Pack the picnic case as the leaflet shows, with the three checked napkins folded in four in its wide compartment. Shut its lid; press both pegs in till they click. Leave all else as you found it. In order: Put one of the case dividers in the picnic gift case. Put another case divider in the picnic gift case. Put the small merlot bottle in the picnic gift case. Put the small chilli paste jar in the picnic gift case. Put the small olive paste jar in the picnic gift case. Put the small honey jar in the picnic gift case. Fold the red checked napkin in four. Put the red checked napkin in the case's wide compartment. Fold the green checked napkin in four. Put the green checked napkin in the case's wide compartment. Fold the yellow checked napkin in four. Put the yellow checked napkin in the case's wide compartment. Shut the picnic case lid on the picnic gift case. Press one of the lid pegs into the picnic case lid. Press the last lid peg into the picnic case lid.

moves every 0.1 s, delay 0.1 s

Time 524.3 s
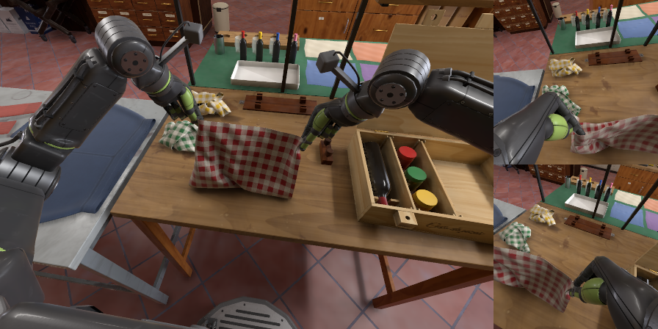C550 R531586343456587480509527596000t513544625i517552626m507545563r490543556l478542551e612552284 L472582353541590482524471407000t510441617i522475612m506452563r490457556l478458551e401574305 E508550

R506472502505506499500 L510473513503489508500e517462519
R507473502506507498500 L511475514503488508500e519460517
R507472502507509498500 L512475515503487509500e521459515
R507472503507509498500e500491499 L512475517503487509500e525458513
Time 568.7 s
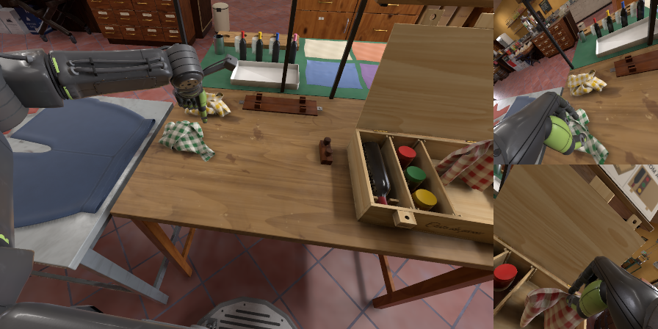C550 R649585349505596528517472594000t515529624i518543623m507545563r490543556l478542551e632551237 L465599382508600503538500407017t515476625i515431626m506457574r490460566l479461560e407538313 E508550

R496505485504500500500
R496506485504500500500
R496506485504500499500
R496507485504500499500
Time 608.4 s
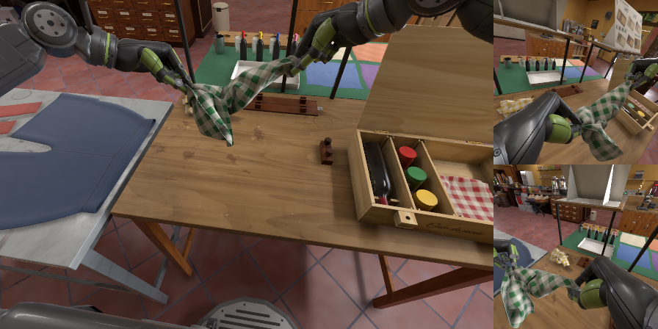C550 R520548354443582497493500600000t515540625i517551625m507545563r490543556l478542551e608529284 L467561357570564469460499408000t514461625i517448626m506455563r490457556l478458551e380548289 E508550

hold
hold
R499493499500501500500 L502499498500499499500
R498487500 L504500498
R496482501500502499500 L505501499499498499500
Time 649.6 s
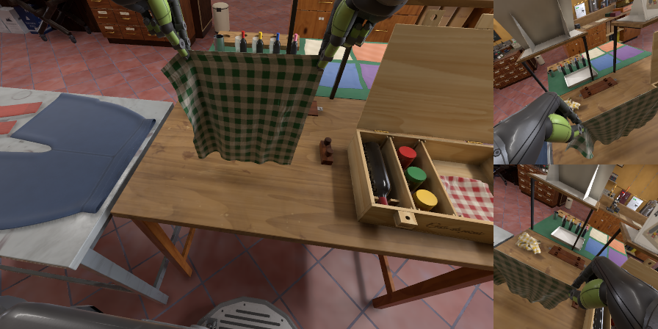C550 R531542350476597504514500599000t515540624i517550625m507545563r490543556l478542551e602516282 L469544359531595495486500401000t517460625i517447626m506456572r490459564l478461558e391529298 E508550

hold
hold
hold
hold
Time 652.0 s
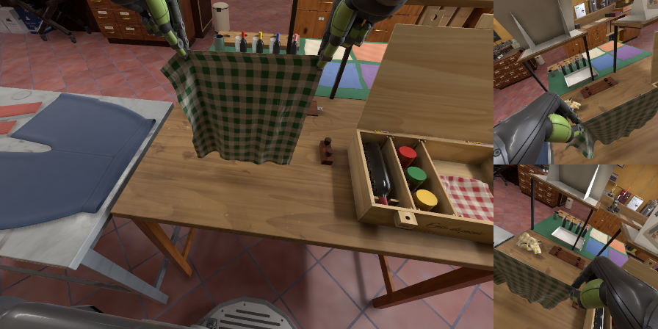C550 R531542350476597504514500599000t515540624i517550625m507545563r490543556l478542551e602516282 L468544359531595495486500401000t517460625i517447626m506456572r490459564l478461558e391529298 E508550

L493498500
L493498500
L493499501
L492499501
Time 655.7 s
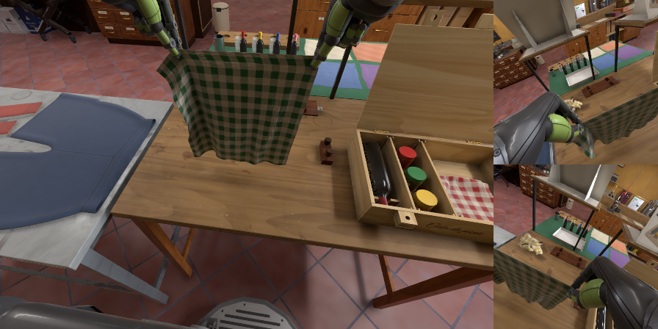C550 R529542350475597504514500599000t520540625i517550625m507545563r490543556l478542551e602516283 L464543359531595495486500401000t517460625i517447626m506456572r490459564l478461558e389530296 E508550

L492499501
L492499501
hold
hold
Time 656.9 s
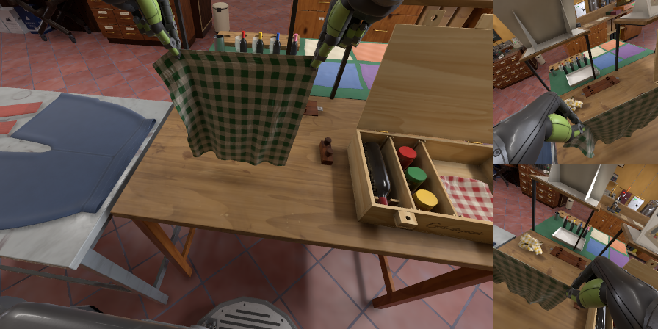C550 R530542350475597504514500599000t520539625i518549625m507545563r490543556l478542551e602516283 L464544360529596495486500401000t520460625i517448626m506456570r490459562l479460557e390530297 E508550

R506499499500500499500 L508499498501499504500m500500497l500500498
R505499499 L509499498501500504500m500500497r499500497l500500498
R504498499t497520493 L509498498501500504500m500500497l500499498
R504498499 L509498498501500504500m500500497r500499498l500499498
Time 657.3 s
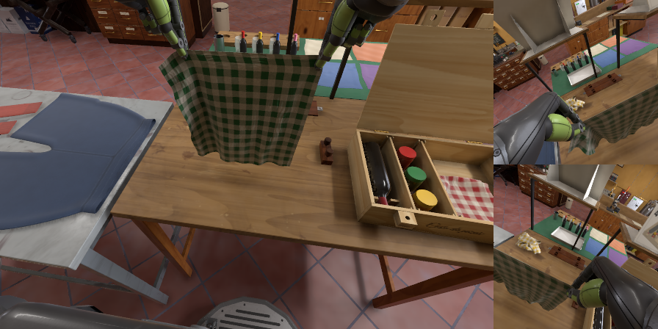C550 R532542350476597504514500599000t520540625i517550625m507545563r490543556l478542551e603517282 L467544359523597497487500401000t521459626i519448626m506456566r490459559l479460554e393528299 E508550

L509499497501500504500m500499498r500499498l500499498
R502499498i503482492 L508499497500500503500
L505499498500500502500m500499499r500499499l500499499
hold
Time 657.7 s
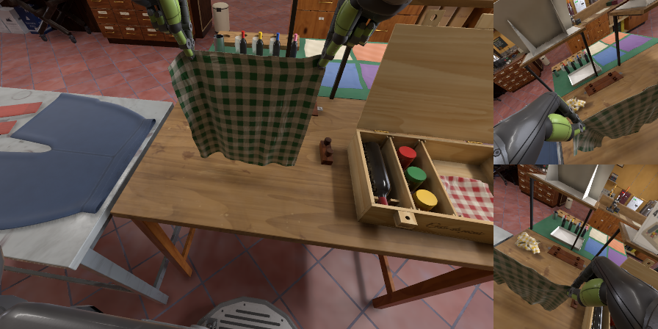C550 R533542350476597504514500599000t520541625i517551625m507545563r490543556l478542551e603517282 L471544359518598498487500401000t521459626i518448626m506456563r490458557l478459552e396526301 E508550

L501499499r500498499
hold
hold
hold
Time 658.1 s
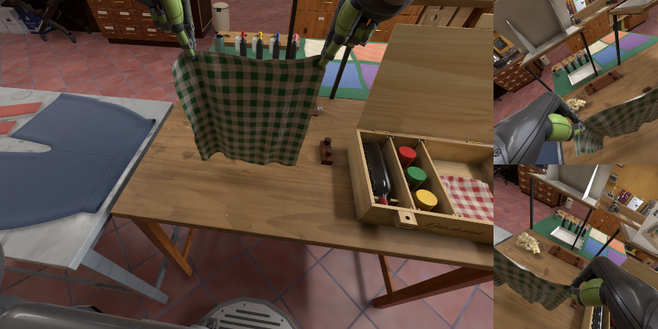C550 R533542350476597504514500599000t520541625i518551626m507545563r490543556l478542551e603517282 L471544359517599498487500401000t521459626i518448626m506455563r490457556l478458551e397525302 E508550

hold
hold
R501499499500501500500 L501499500500502500500
R501500500500502500500 L502500503500505500500
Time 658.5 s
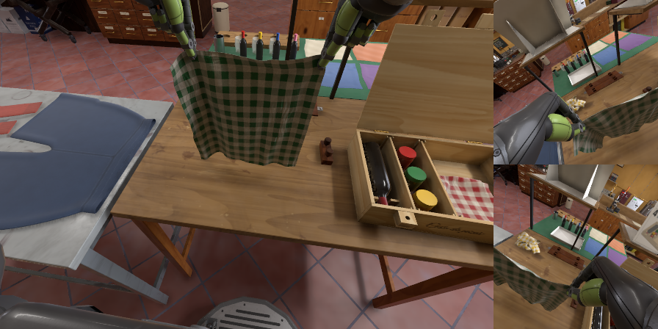C550 R533542350476597504514500599000t520541625i518551626m507545563r490543556l478542551e603517282 L471544359517599498487500401000t521459626i518448626m506455563r490457556l478458551e397525302 E508550

R502501501500502499500 L503501506501508501500
R502502501500503499500 L504502508501510501500
R503502501500503500500 L504502508500511500500
R503502500500504500500 L504502509500511500500e504502504
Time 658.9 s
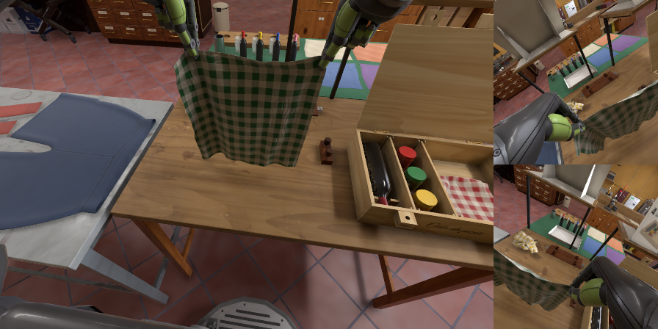C550 R534543351477597504517500598000t520541625i518551626m507545563r490543556l478542551e603517282 L472545362516599496476500403000t521459626i518448626m506455563r490457556l478458551e398527303 E508550

R503502500500504499500 L505502509501511500500
R503502501500503499500 L505502508501511500500
R503503501500503500500 L504503508500510500500
R503503501500504500500 L504502509500510501500
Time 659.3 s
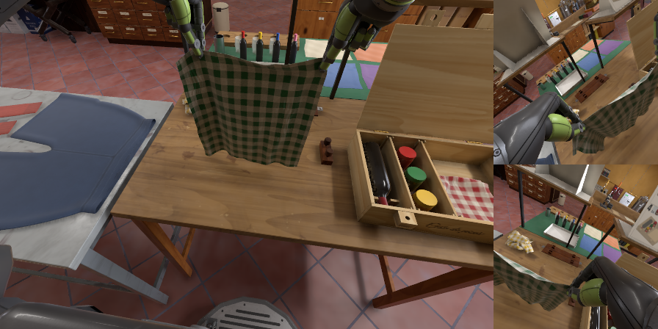C550 R535544351478597505522500597000t520541625i518551626m507545563r490543556l478542551e602517282 L474546366515599494460500408000t520459626i518448626m506455563r490457556l478458551e400528305 E508550

R503503501500504499500 L504502509501511501500
R503502501500504499500 L504502508501511500500
R502502500500504500500 L504502508500511500500
R502502500500504500500 L504502508500511500500
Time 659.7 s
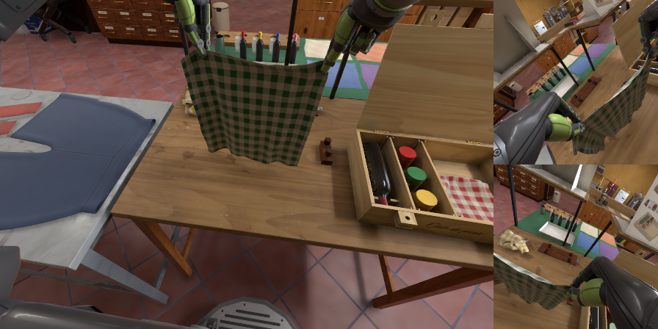C550 R536546352479598506528500596000t520541625i518551626m507545563r490543556l478542551e602517283 L475548370513599492446500416000t520459626i518448626m506455563r490457556l478458551e403530308 E508550

R503503501500504499500 L504503509501511500500
R503503501500503499500 L505502509501511500500
R503502501500503500500 L504502508501511501500
R503502501500504500500 L504503508500511501500
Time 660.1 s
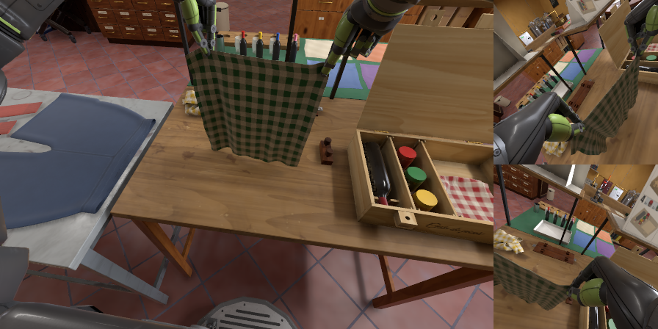C550 R537548353480598507533500594000t520541625i518551626m507545563r490543556l478542551e601517283 L477549375511599491432501427000t520459625i518447626m506455563r490457556l478458551e408532311 E508550

R503502500500504499500 L504502508500510500500
R502502500 L504502508501510500500
R501501500500502500500 L503501506501508500500
R501500500 L502500503500505500500
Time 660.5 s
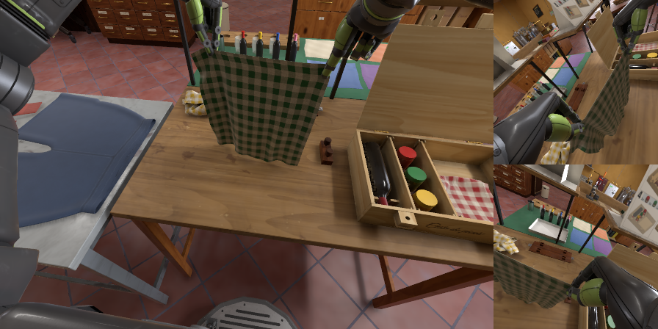C550 R538549354481598508538500593000t521541625i518551626m507545563r490543556l478542551e601517284 L479551379509599489421500438000t519459625i518447626m506455563r490457556l478458551e414533315 E508550

hold
L500499499
hold
hold
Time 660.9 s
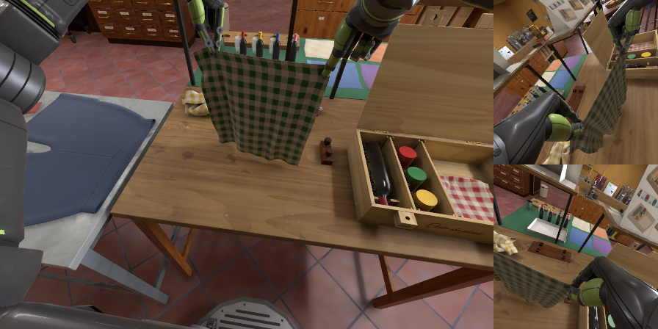C550 R538549354481598508539500592000t521541625i519551626m507545563r490543556l478542551e600517284 L479551380508599489418500442000t519459625i518447626m506455563r490457556l478458551e416533316 E508550

R501499499
hold
hold
hold
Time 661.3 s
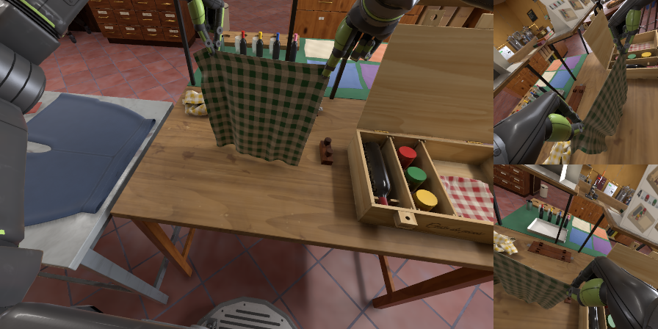C550 R538549354481598508539500592000t521541625i519551626m507545563r490543556l478542551e601517284 L479551380508599489419500442000t519459625i518447626m506455563r490457556l478458551e416533316 E508550

hold
hold
hold
hold
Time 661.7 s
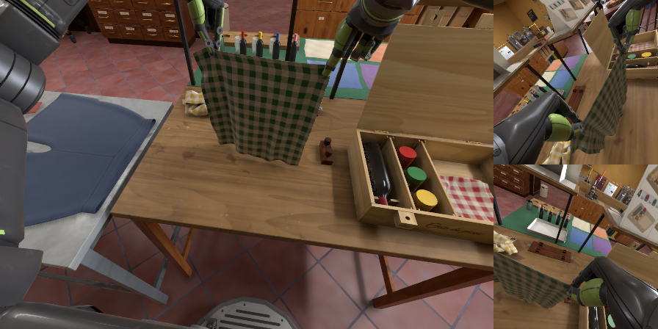C550 R538549354481598508539500592000t521541625i519551626m507545563r490543556l478542551e601517284 L479551380508599489419500442000t519459625i518447626m506455563r490457556l478458551e416533316 E508550

hold
hold
hold
hold
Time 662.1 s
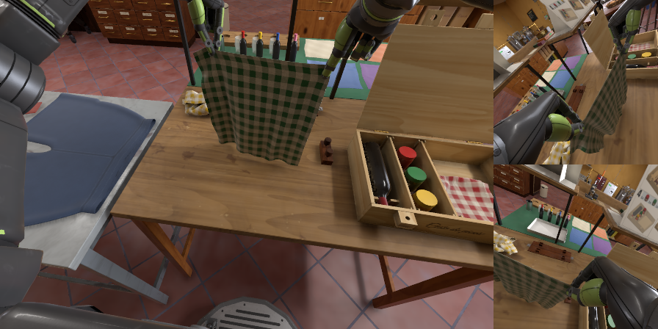C550 R538549354481598508539500592000t521541625i519551626m507545563r490543556l478542551e601517284 L479551380508599489419500442000t519459625i518447626m506455563r490457556l478458551e416533316 E508550

hold
hold
hold
hold
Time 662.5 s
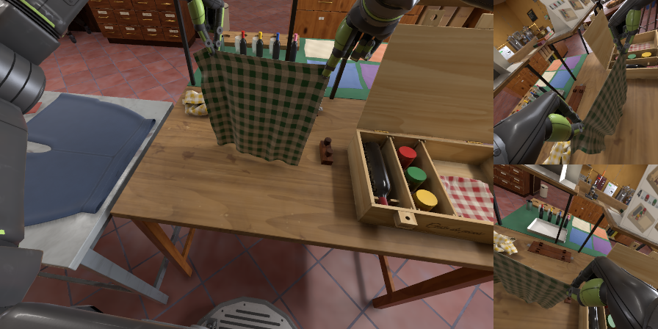C550 R538549354481598508539500592000t521541625i519551626m507545563r490543556l478542551e601517284 L479551380508599489419500442000t519459625i518447626m506455563r490457556l478458551e416533316 E508550

hold
hold
hold
hold
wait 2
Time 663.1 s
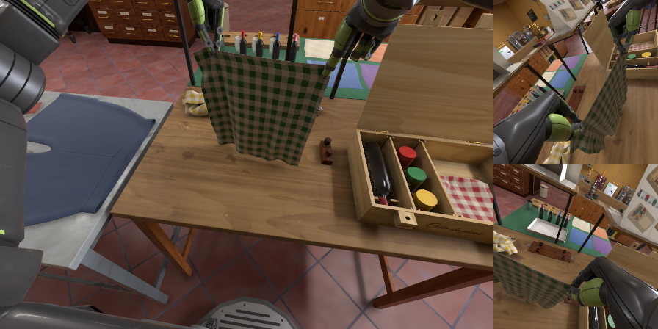C550 R538549354481598508539500592000t521541625i519551626m507545563r490543556l478542551e601517284 L479551380508599489419500442000t519459625i518447626m506455563r490457556l478458551e416533316 E508550

hold
hold
R500503497 L499503497
R499507496 L499507496
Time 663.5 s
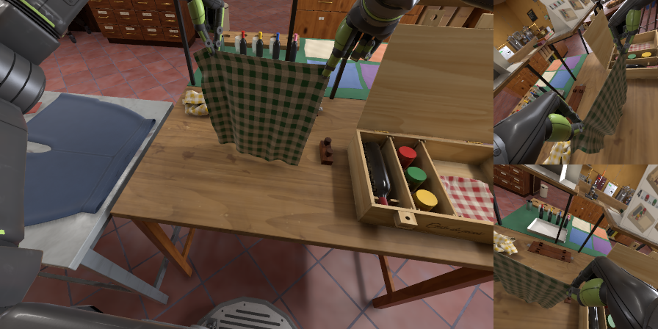C550 R538549354481598508539500592000t521541625i519551626m507545563r490543556l478542551e601517284 L479551380508599489419500442000t519459625i518447626m506455563r490457556l478458551e416533316 E508550

R498512494e501501500 L498511494
R497515492 L497513492
R496515490 L496515490500500501500e488506496
R496516489499500500500 L495516488499500501500e487507495
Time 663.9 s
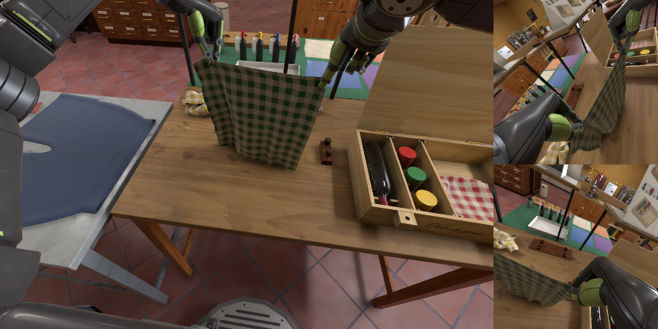C550 R537556352481598508539500592000t521541625i519551626m507545563r490543556l478542551e602518284 L478557377508599489419500442000t519459625i518447626m506455563r490457556l478458551e412537315 E508550

R495516487498500500500 L495516486498500501500e487506494
R494516485498500501500 L494515486e487507494
R494514484498500501500 L494513486499500501500
R494513484 L494513485498500501500
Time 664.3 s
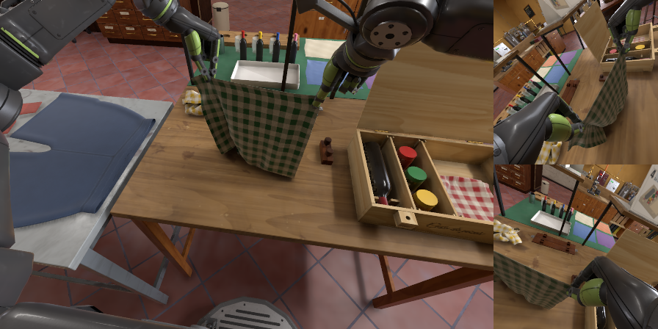C550 R535563346480598506539503592000t521541625i519551626m507545563r490543556l478542551e603520284 L476564372507599487419498442000t519459625i518447626m506455563r490457556l478458551e406539312 E508550

R494514485498500501500 L494515485
R494515485 L494515485498500500500
R495514485498500501500 L494514485498500501500
R495514485 L494515486
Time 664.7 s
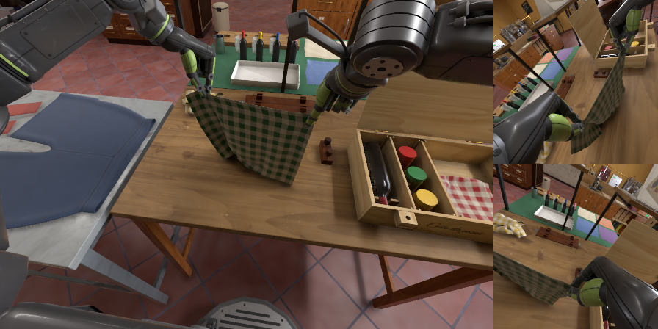C550 R532569340479598504539505592000t521541625i519551626m507545563r490543556l478542551e603522284 L473571365506599484419496442000t519459625i518447626m506455563r490457556l478458551e400543309 E508550

R495515485498500501500 L495515486498500501500
R494516485498500501500e499503503 L495515486
R495516486498500501500e498502503 L495515486498501501500
R495515486498500501500 L494515486498500501500
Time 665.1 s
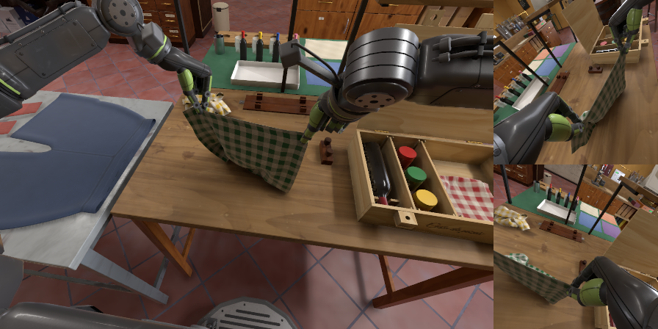C550 R529577334478597501539508592000t521542625i518551626m507545563r490543556l478542551e604524285 L471578359505598482419493442000t519458625i518447626m506455563r490457556l478458551e395546305 E508550

R494515485498500501500 L494515486498500501500
R494515485498500500500 L495515486498500501500
R495515485498500500500 L495515486498500501500
R495515485498500501500 L495515486
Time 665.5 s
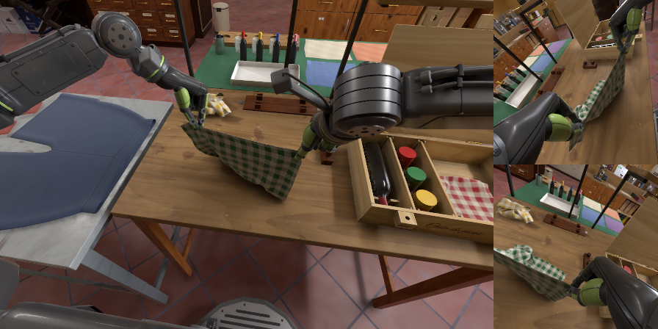C550 R527584328477597498539511591000t521542625i518551626m507545563r490543556l478542551e603526287 L468585353503598479419490443000t519458625i518447626m506455563r490457556l478458551e391549302 E508550

R495515486498500501500 L495515486498500501500
R495515486498500501500 L495515486
R495516485498500501500 L494515486498500501500
R495515486498500501500 L495515486498500501500
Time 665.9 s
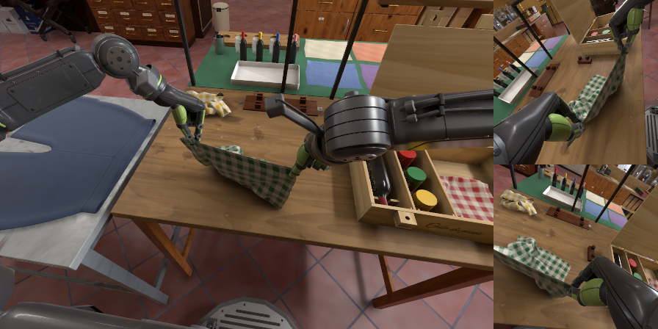C550 R524591322476597495539515591000t521542625i518551626m507545563r490543556l478542551e602529289 L466592348502597476419488443000t519458625i518447626m506455563r490457556l478458551e387551298 E508550

R496513487 L496513488
R497511489499500501500e496503503 L496511490499500501500
R497508492 L497508492
R498505494499500500500 L499505494499500500500
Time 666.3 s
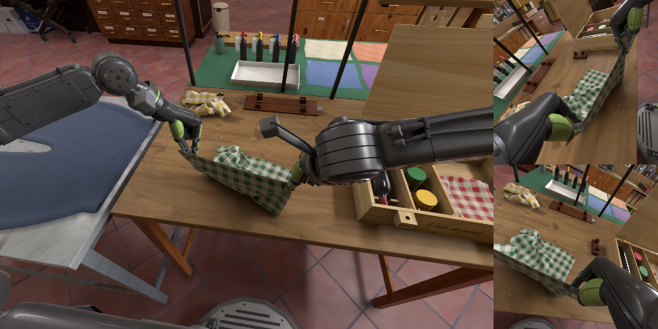C550 R522597318474596493539517591000t521542625i518551626m507545563r490543556l478542551e600532291 L463598343501597474419486443000t519458625i518447626m506455563r490457556l478458551e385553295 E508550

R500503496 L500502496
L500500498
hold
hold
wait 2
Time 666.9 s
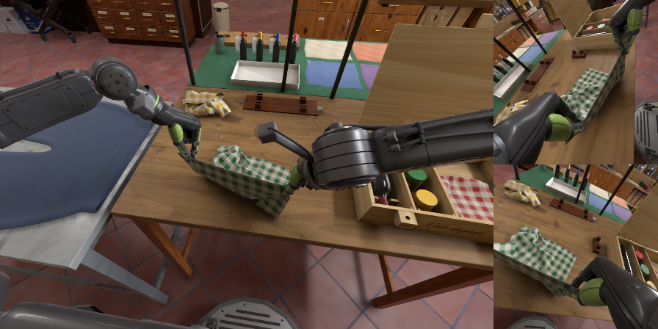C550 R522598317475596492539517590000t521542625i518551626m507545563r490543556l478542551e600532292 L463599342502596473419486443000t519458625i518447626m506455563r490457556l478458551e384554294 E508550

hold
hold
R501499500
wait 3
R501494501501499500500 L503493500500499500500e500494501
R502487503 L504486501500498499500
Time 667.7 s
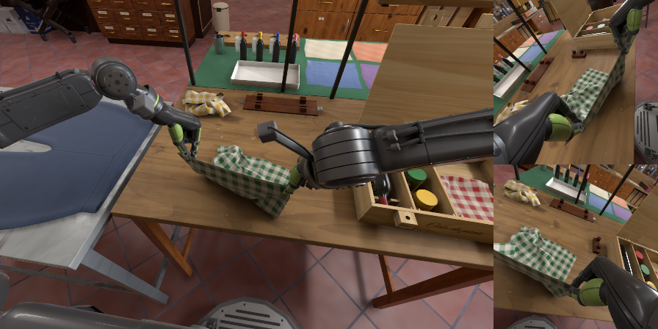C550 R522598317475596492539517590000t521542625i518551626m507545563r490543556l478542551e600532292 L463599342502596473419486443000t519458625i518447626m506455563r490457556l478458551e384554294 E508550

R503480506502498499500 L504478504501496498500
R503475509504497498500 L502473506501495497500
R503472511504497498500 L501471507501494496500
R503472511503498498500 L501472507501494496500
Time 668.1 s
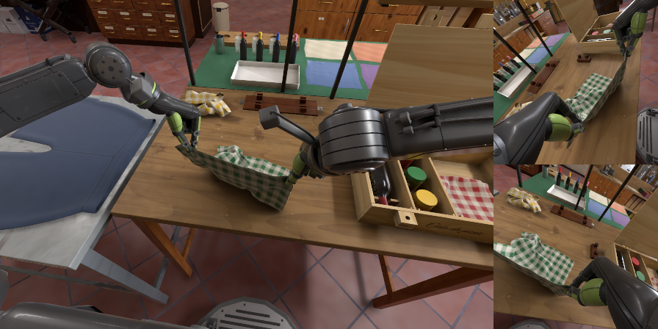C550 R523591320476597495536514592000t521542625i518551626m507545563r490543556l478542551e601529290 L464591344506596474422488439000t519459625i518447626m506455563r490457556l478458551e384551295 E508550

R503472512503498498500 L502472507501494496500
R504473512504497498500 L503473506501494496500
R504473512504497498500e501487493 L503474506501494497500
R504473511503497498500e500487493 L503475506501494497500
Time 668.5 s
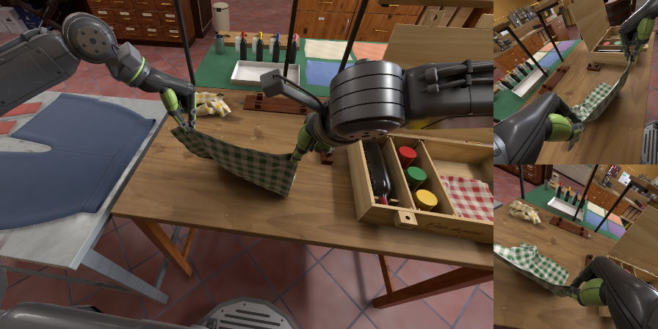C550 R524579326480598499533508594000t520542625i518551626m507545563r490543556l478542551e601524287 L465579348514596477427494432000t519459625i518447626m506455563r490457556l478458551e384548295 E508550

R503472512504497498500e498489495 L503476506501494496500
R504473512504497498500e499491495 L503477506501494496500
R504474513503497498500 L504477506500494496500
R504473514502497498500 L504478506499494496500
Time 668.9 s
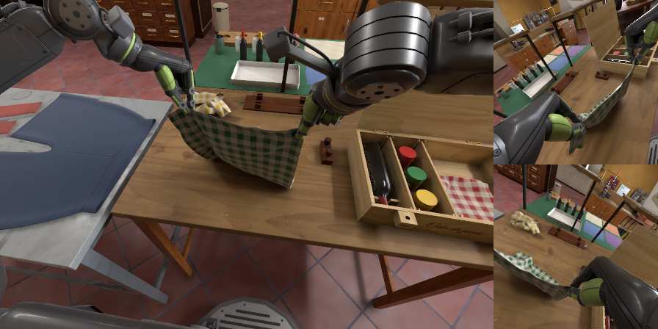C550 R525567331483598503529502596000t520542625i518551626m507545563r490543556l478542551e601518285 L466569351521596479434499425000t519459626i518447626m506455563r490457556l478458551e385546295 E508550

R505472515500496497500 L503478506497495495500
R505472517500496496500 L503477507496495495500e505490504
R505472517500496497500 L504477507496496494500e506491505
R505472516499495497500 L504479507496496494500
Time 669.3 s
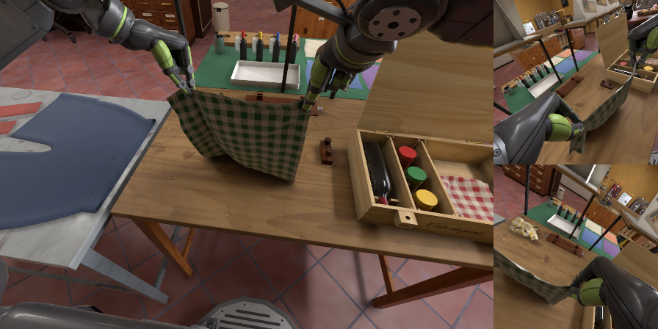C550 R527555339487599503523500597000t520541625i519551626m507545563r490543556l478542551e600515284 L468560354530593478440500420000t519459626i518447626m506455563r490457556l478458551e387542297 E508550

R505473515499495497500 L504483506496495495500
R503475513500496496500 L504486504496495495500
R501477510500496496500 L504492503496496493500
R500478507500496496500 L504498502495496491500
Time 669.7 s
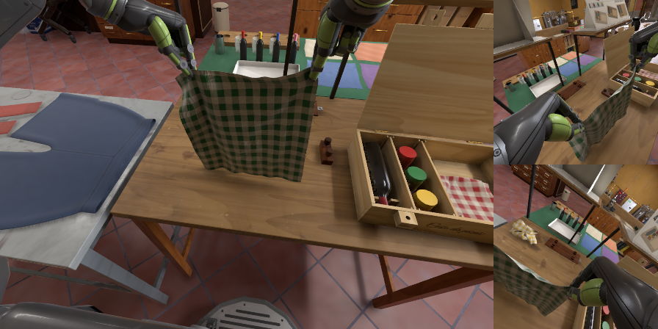C550 R528544345492600501516500599000t520541625i519551626m507545563r490543556l478542551e596512285 L470552357539588474446499416000t519459626i518447626m506455563r490457556l478458551e389540299 E508550

R498479505500497495500 L505505501495496490500
R496480505500498494500e482486502 L506509500494496490500
R493481505500498494500 L508512499494497489500
R492483504500498494500 L509515499494497489500
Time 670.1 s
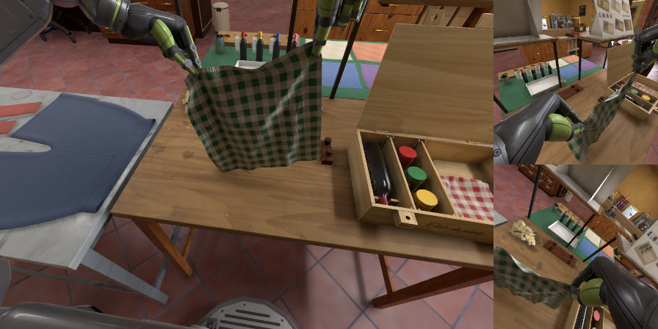C550 R528535349499600500512500599000t520541625i519551626m507545563r490543556l478542551e590507285 L472554358553580470451500413000t519459626i518447626m506455563r490457556l478458551e388544298 E508550

R492485503499498495500 L510517499494496489500
R492486503499498495500 L511517499494496489500
R492489502500498495500 L512516498495497490500
R493491501500498495500 L512516497495497490500
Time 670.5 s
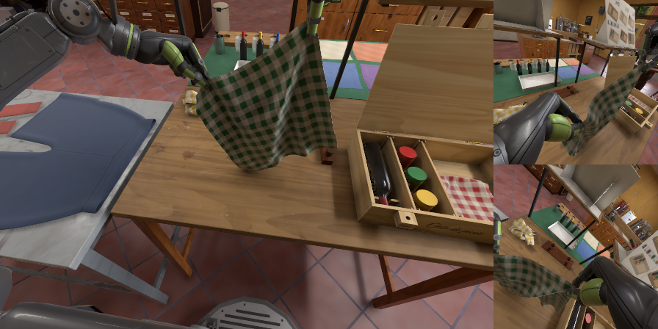C550 R524528351508600499508500600000t519541625i519551626m507545563r490543556l478542551e581503287 L477561358567566466455500411000t519459626i518447626m506455563r490457556l478458551e386551297 E508550

R494491500500498495500 L513516497496497491500
R493492500500498496500 L514516497496497492500
R493493500500498496500 L514516496497497492500
R493493500500498496500 L516517496497497491500
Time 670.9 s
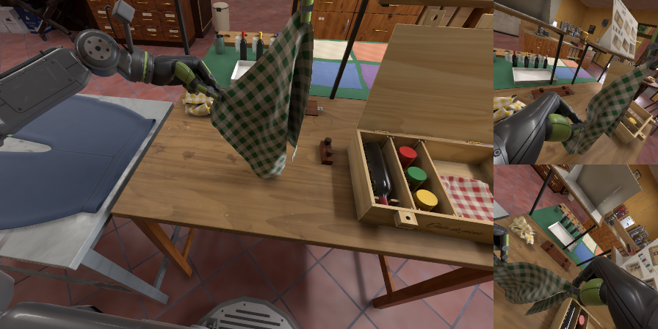C550 R521525351515599499505500600000t519541625i519551626m507545563r490543556l478542551e575501288 L483568357577554465459499409000t519459626i518448626m506455563r490457556l478458551e386557296 E508550

R493494500500498496500 L517518497496497491500e502513500
R493495501500498496500 L517518496496497492500e504512502
R493495501500498496500 L518518496497497492500e505515502
R493496500501498496500 L518518496497498492500e507518503
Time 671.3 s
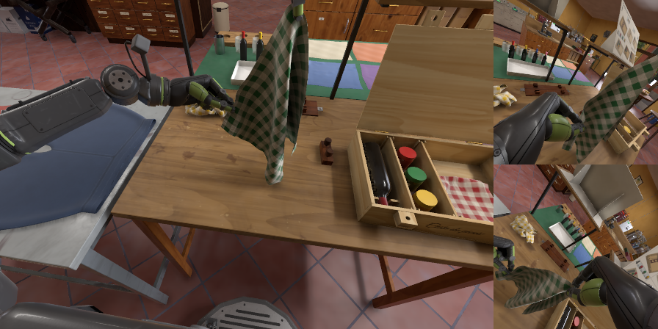C550 R518523352522598499502500600000t519541625i519551626m507545563r490543556l478542551e569500288 L490575356585541466463499407000t519459626i518448626m506455563r490457556l478458551e386563296 E508550

R495497499501499497500 L515514496497498494500
R498499499 L510509497498498496500
R500499498
R501499498500499500500 L502500499
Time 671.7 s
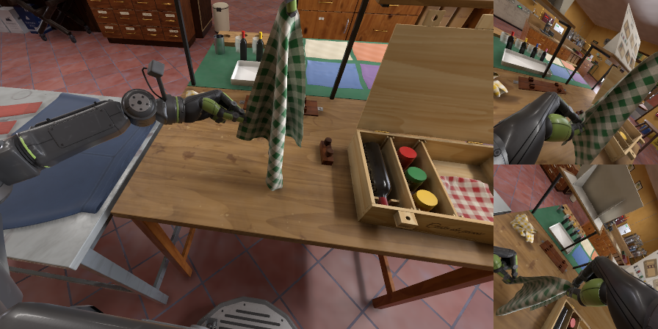C550 R515522353526597500501500600000t519541625i519551626m507545563r490543556l478542551e565499288 L496582355589532468466499406000t519459626i518448626m506455563r490457556l478458551e389568297 E508550

hold
R501499499500500500500
hold
hold
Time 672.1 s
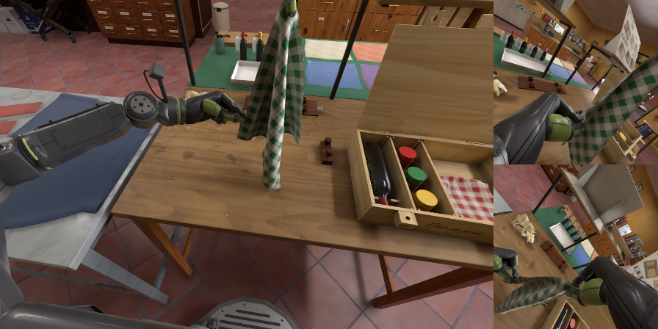C550 R515522353526597500500500600000t519541625i519551626m507545563r490543556l478542551e565499289 L496582355589531468466499406000t519459626i518448626m506455563r490457556l478458551e389569297 E508550

hold
hold
Lt497487495i500513495m500501502r500501502l501501501
Lt496501498i498499499m500502507r500501503l501503503
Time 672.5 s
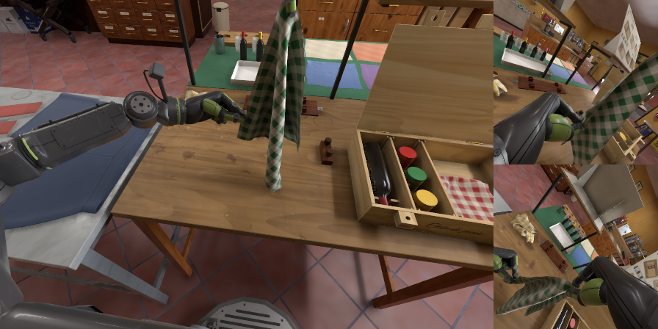C550 R515522353526597500500500600000t519541625i519551626m507545563r490543556l478542551e565499289 L496582355589531468466499406000t519459626i518448626m506455563r490457556l478458551e389569297 E508550

Lt496511499i497485501m500500508r500502508l501502507
Lt497512499i499486500m500499508r500502505
Lt498511499i499489499m500500505r500501503l500500504
Lt500505500i500497499m500501503r500500502l500500502
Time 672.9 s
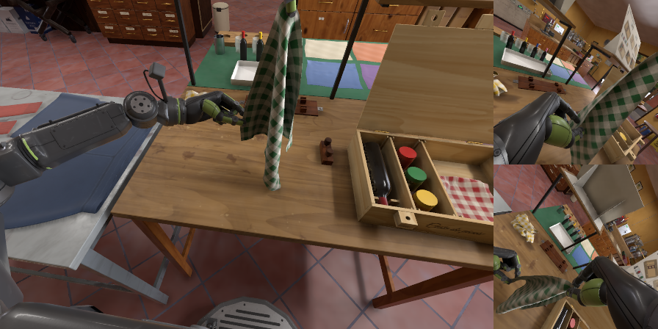C550 R515522353526597500500500600000t519541625i519551626m507545563r490543556l478542551e565499289 L496582355589531468466499406006t515467625i515437626m506456571r490459562l479461557e389569297 E508550

hold
Lr500500502
Lr500500502
hold
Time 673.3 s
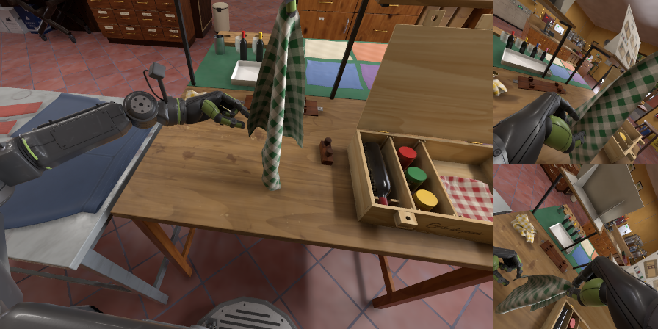C550 R515522353526597500500500600000t519541625i519551626m507545563r490543556l478542551e565499289 L496582355589531468466499406012t515472624i515434625m506457574r490459564l479461559e389569297 E508550

Lr500501501
hold
hold
hold
